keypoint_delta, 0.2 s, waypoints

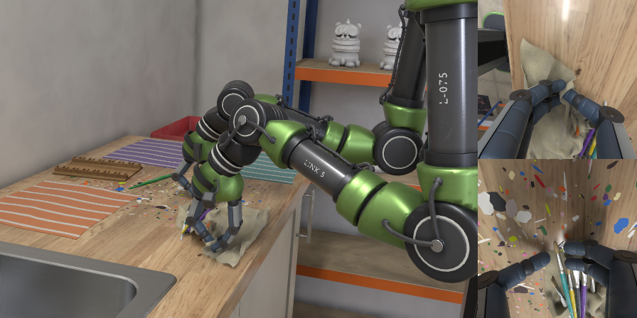R -61 415 1155, 2 100 -1, 97 -2 -24, 16, tips 0 -17 129, 12 16 131, -12 16 131. L -17 405 902, 4 100 7, -97 3 25, 0, tips 0 14 143, 12 3 144, -12 4 145. Base. Camera 1330, 1 27 96, 100 -5 0

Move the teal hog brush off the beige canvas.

R500503499495500502504500500t500500500i500501500m500500500 L500501500495500502504500499t500483492i500512494m500513492
